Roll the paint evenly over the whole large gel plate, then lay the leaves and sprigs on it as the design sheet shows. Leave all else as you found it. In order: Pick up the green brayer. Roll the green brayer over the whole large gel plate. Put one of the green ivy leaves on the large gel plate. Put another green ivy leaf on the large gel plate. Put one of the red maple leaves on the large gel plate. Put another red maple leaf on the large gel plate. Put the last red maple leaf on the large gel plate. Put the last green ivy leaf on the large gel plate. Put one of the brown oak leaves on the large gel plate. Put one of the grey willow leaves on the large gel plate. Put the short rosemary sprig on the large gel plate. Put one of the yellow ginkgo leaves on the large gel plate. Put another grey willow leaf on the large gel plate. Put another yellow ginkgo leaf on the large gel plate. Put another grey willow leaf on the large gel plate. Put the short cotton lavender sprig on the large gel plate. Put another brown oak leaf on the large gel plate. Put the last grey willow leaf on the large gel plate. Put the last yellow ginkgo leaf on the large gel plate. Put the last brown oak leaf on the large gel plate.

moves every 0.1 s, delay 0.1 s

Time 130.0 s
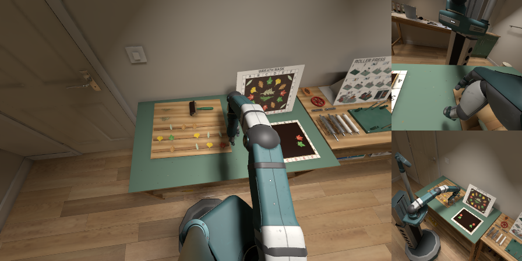C560 R557684339538591481451502413032t515515624i515579626m507544574e549599296 E558560

R454503499497493497500
R467502499498495498500
R484501499499497499500
R496500500
hold
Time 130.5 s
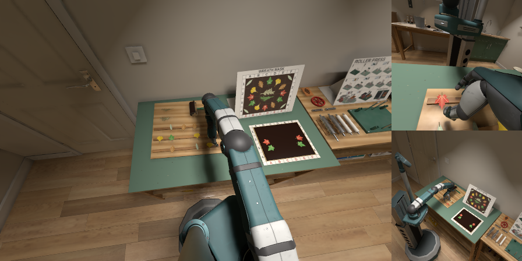C560 R535685339545587481461500408032t515515624i515579626m507544574e534606295 E558560

R502500500
hold
R502500499
R510503495500502500500
R518508491500503500500
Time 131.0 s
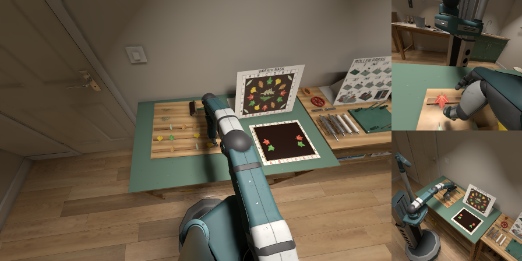C560 R536685339545587481461500408032t515515624i515579626m507544574e535605295 E558560

R517514492500503500500
R511518495500502500500
R505518498
R501513499t500505500i500495500
R500506500
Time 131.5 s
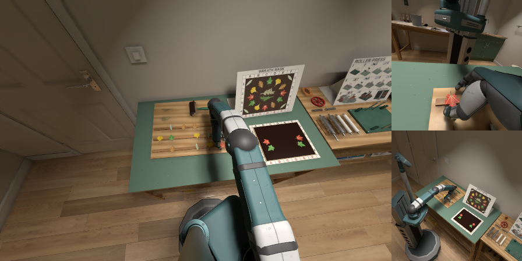C560 R542693336544587479457500410032t515515624i515579626m507544574e538607296 E558560

R500502500t500505500i500494500
Rt500504500i500494500
Rt500504500i500494500
Rt500499500i500498499
Rt501500500i501497499m500500499
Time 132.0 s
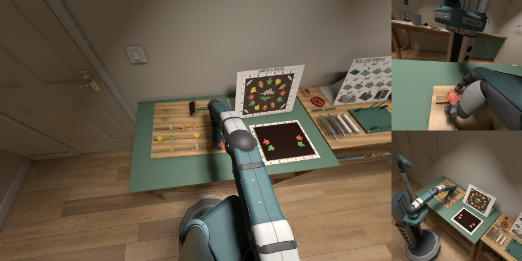C560 R542694336544588479457500410023t515520624i515573626m507544574e538608296 E558560

hold
Rt500501500i500498500m500500498
hold
hold
R499487499502501499500
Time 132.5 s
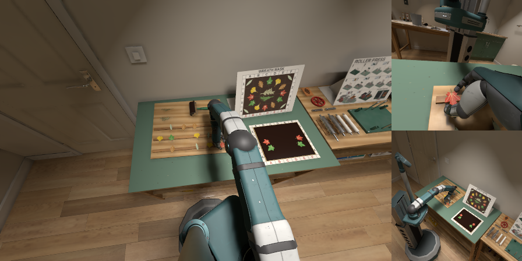C560 R542694336544588479457500410024t516518624i515572625m507544572e538608296 E558560

R497476497504504496500
R491478494512511489500
R486488490518519483500t500502500
R483494488522524482500
R484495488523527484500
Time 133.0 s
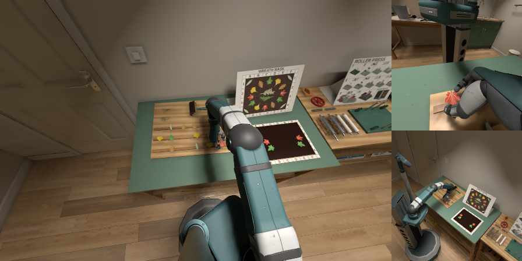C560 R537686333556582486443526422024t515518625i515572625m507544572e535587291 E558560

R486495488523529487500
R486495489522530489500
R487496490521531492500
R488497490521532495500
R488497490521532497500
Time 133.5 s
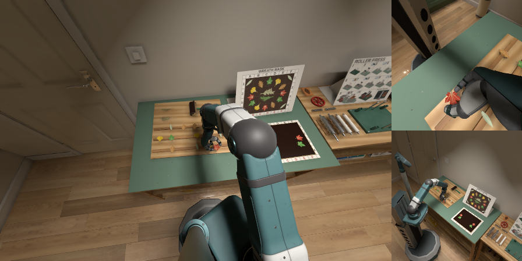C560 R529684327565574484424562478024t515519625i515572625m507544572e532568280 E558560

R488497490520533500500
R488498491519533502500
R488499490518533505500
R488500489517534507500
R487501489517534509500
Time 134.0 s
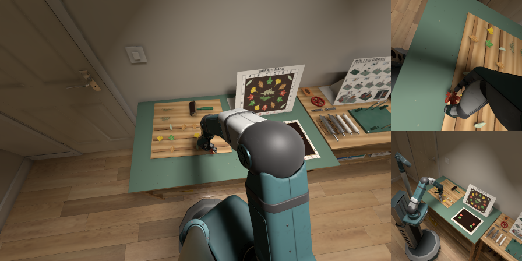C560 R522684322553581475428558539024t515519625i515572625m507544572e533557271 E558560

R487502489516533512500
R487502488515532514500
R487502488514532516500
R488503487514531519500
R488504487513530521500
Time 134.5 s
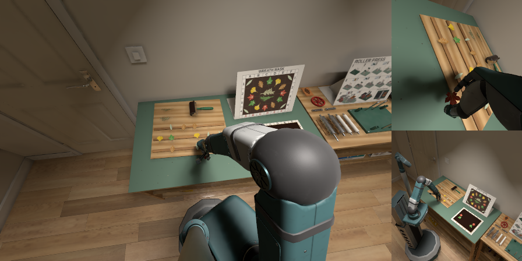C560 R513685316513597480463523590024t515519625i515572625m507544572e533549262 E558560

R489504487512528522500
R491504490509522520500
R493503492506515515500
R496502496503508508500
hold
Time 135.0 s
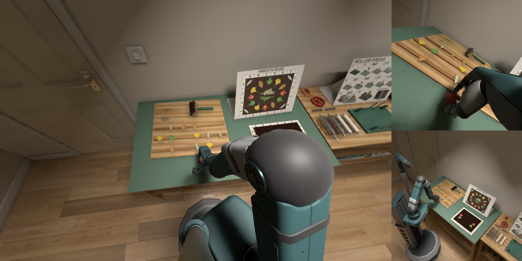C560 R508687311478597498496502600024t515519625i515572625m507544572e531551264 E558560

hold
hold
R500500500501500500500
B500500499
B499500492
B498500477
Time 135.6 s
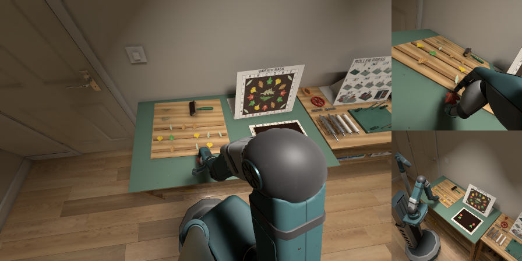C560 R507687311475597500498500600024t515519625i515572625m507544572e531551264 E558560

B497500460
B496500446
R501499500 B495500435
B494500429
B494500428
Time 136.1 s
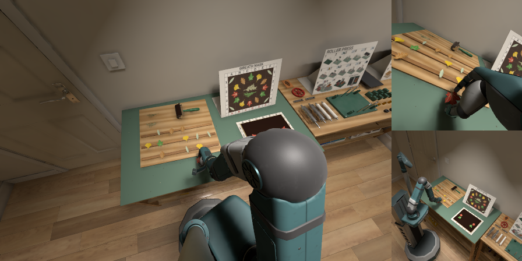C560 R508687311475597500498500600024t515519625i515572625m507544572e532551264 E558560

B495500431
B495500438
B496500450
B497500465
B499500481
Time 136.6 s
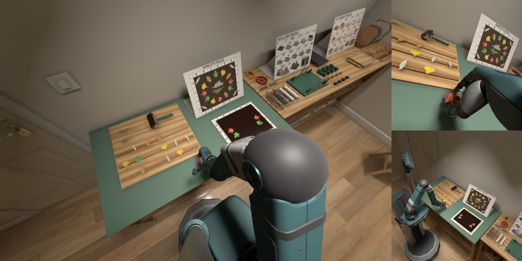C560 R507687311475597500498500600024t515519625i515572625m507544572e531551264 E558560

R500500500 B502500494
R499500500 B510500501
B521500502
B533500502
B543500501
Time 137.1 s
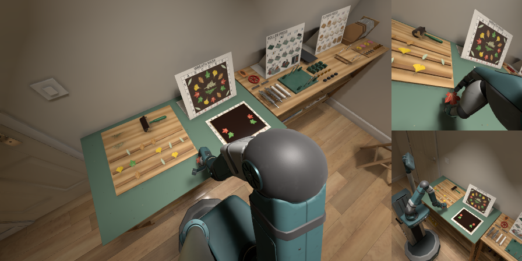C560 R507687311475597500498500600024t515519625i515572625m507544572e533551266 E558560

B551500501
B558500501
B563500501
B567500501
B569500501
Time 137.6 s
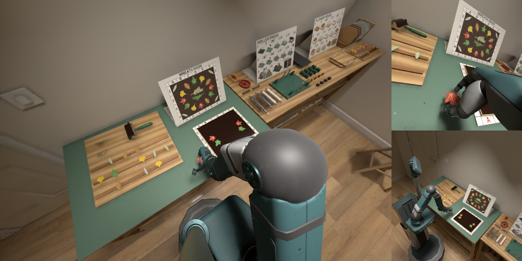C560 R507687311475597500498500600024t515519625i515572625m507544572e531551264 E558560

R500500499 B570500501
B568500500
B565500500
B560500500
B553500500
